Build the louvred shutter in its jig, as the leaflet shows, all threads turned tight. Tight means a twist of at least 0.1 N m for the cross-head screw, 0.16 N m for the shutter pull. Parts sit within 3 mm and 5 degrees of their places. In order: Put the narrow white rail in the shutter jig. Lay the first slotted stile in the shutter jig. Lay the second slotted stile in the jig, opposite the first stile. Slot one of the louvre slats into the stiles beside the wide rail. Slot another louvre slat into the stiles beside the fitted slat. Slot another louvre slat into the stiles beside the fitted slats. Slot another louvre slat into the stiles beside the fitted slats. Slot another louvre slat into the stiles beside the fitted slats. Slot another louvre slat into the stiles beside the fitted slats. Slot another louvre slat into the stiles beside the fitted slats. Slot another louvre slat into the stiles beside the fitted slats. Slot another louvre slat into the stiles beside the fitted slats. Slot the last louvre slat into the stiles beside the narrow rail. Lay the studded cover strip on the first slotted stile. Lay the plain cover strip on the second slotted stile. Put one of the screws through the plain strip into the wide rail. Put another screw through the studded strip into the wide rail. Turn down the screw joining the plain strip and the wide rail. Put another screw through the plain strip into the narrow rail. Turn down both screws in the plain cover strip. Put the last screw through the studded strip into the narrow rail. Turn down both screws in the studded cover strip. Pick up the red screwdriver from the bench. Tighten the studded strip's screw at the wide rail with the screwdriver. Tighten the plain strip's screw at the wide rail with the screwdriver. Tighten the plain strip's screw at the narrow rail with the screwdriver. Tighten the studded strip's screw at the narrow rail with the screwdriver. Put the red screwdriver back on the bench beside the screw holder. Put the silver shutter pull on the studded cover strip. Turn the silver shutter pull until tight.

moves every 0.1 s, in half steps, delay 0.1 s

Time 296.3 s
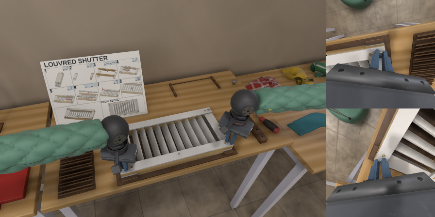C545 R567673374500600500425500566010e693607366 L464673344500600500403500523010e366583272

R499500496500612500500 L502500499500610500500e500506508
R499500498500612500500 L501500498500610500500
R499500498500614500500e494502505 L501500498500612500500e502504509
R499502498500614500500 L501500498500610500500
R499502498500614500500e494502505 L501500498500610500500e505506512
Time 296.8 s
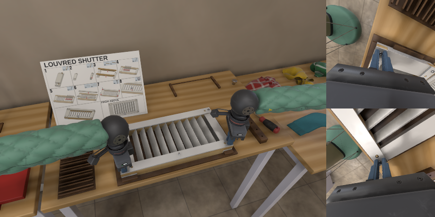C545 R567673374500600500517500599009e693607366 L464673344500600500468500595010e366584272

R499502498500612500500 L501500498500610500500
R499502498500612500500 L501500498500612500500e504504509
R499502498500614500500e494502505 L501500498500612500500
R501502498500614500500 L501500498500612500500e504504509
R501502498500614500500 L501500498500612500500
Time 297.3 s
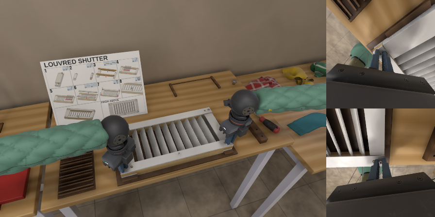C545 R567673374500600500593500537010e692607367 L464673344500600500564500577010e366585272

R501502498500614500500 L501500498500612500500e503504511
R501502498500614500500 L501500498500612500500
R501502498500614500500 L501500498500612500500e500506506
R499502498500612500500 L501500498500610500500
R499502498500610500500e494504505 L501500498500608500500e500504506
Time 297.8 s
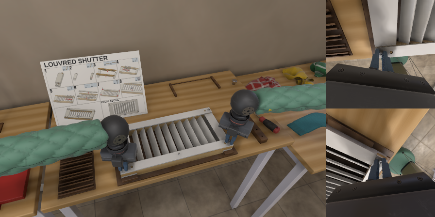C545 R567673374500600500579500439010e693608366 L464673344500600500599500484010e366586272

R501502498500586500500 L501502498500584500500
R501502498500544500500 L501502498500542500500
hold
hold
R501502498500502500510 L501502498500500500510
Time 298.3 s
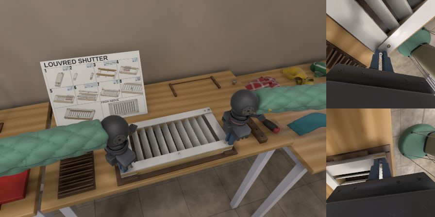C545 R567673374500600500531500405010e693608366 L464673344500600500573500432010e366587272

hold
R501502498500500500500
hold
R501502498500492500500 L502502499500492500500
R501502498500454500500 L502502499500454500500e502500509
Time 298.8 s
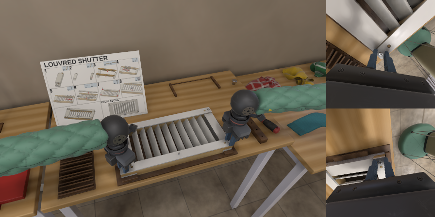C545 R567673374500600500530500405019e693608366 L464673344500600500573500432019e366587272

R501502498500414500500 L501502498500412500500
R501502498500394500500e494502505 L501502498500392500500e502498507
R501502498500388500500 L501502498502386501500
R499502498500390500500e494502505 L501502496500390500500e502496507
R499502498500388500500 L501502498500386500500
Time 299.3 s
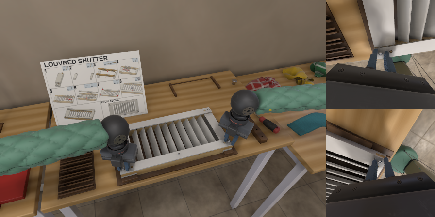C545 R567673374500600500586500448019e693608366 L464673344500600500600500497019e366586272

R501502498500388500500e494500505 L500502500500386500500e504498509
R501502498500390500500 L501502498500390500500
R500502500500388500500 L500502500500390500500e504498509
R501502498500386500500 L501502498500388500500
R501502498500390500500e495502503 L501502498500390500500e504498509
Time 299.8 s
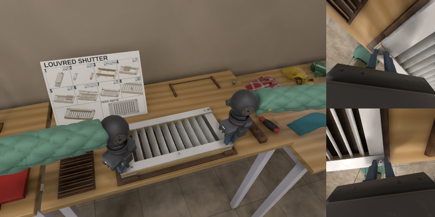C545 R567673374500600500588500547019e692608367 L464673345500600500554500584019e366585272

R501502496500388500500 L501502496500388500500
R499502498500388500500e494500505 L501502498500386500500e504498509
R501502498498388499500 L501502498500388500500
R501502498500390500500e494502505 L501502498500390500500e505496510
R499502498499390502500 L501502498500390500500
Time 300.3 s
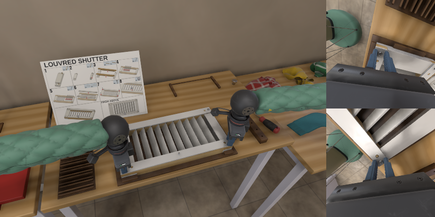C545 R567673374500600500506500600020e692607367 L464673344500600500456500590019e366584272

R499502498498390499500e496502505 L500502500500390500500
R498502499500390500500 L498502499500390500500e502500507
R497502497500388500500 L499502498500390500500
R497502497498388499500 L499502498500388500500e504496509
R501502498498388499500 L499502498500388500500
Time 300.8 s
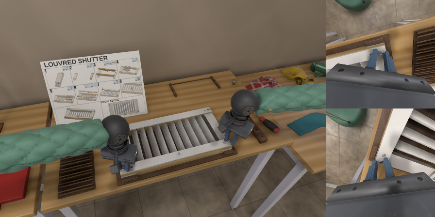C545 R567673374500600500418500558019e692607367 L464673344500600500401500510019e367583272

R501502496500390500500e497502503 L501502496500390500500e504500509
R502502494500390500500 L501502496500390500500
R499502496498390499500e492502506 L501502498500390500500e504496509
R501502498498388499500 L498502499500388500500
R501502498500390500500e494502505 L501502498500388500500e502496507
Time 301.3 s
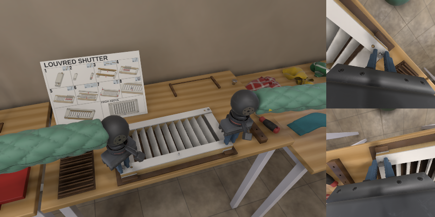C545 R567673374500600500408500460020e692607367 L464673344500600500440500420020e367582273

R501502498500390500500 L501502498500388500500
R498502499500394500500 L501502498500394500500e504498509
R498502499500434500500 L498502499500434500500
R499502498500476500500 L499502498500476500500
hold
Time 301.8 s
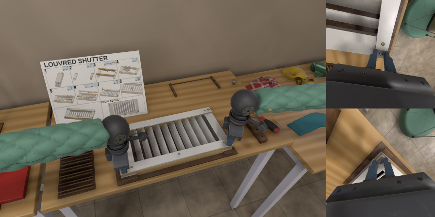C545 R567673374500600500473500404020e692607367 L464673345500600500524500403019e367580273

hold
R499502498500500500481 L499502498500502500480
hold
hold
hold
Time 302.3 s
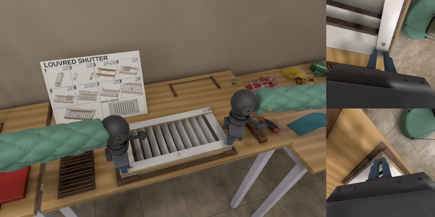C545 R567673374500600500476500403010e692607367 L464673345500600500526500403012e367580273

hold
R499502498500502500500
R499502498500510500500 L499502498500508500500
R499502498500546500500e494500505 L499502498500546500500
R499502498500588500500 L499502498500588500500e500506506
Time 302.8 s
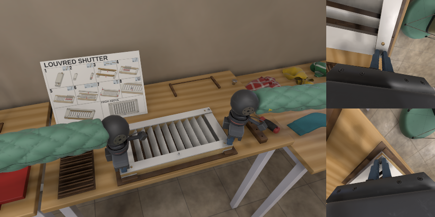C545 R567673374500600500469500405010e692607367 L464673344500600500520500402010e367581273

R499502498500608500500 L499502498500606500500
R501502498500612500500 L498502499500612500500e502506509
R501502498500612500500 L500502500500612500500
R501502498501612498500e492502506 L500502500500612500500e500510508
R501502498500612500500 L500502500500612500500e502508509
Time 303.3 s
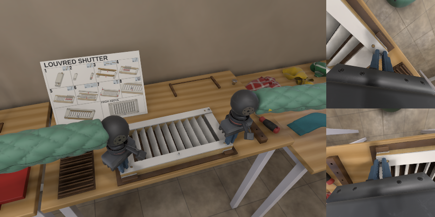C545 R567673374500600500404500471010e692607367 L464673344500600500431500427010e367582272

R501504498500614500500 L500502500500616500500
R501504498500614500500e494504505 L500502500500614500500e502506509
R501504498500614500500 L502502501500614500500
R501504498500612500500 L502502501500612500500e502504509
R502504499500614500500e493504504 L502502501500614500500
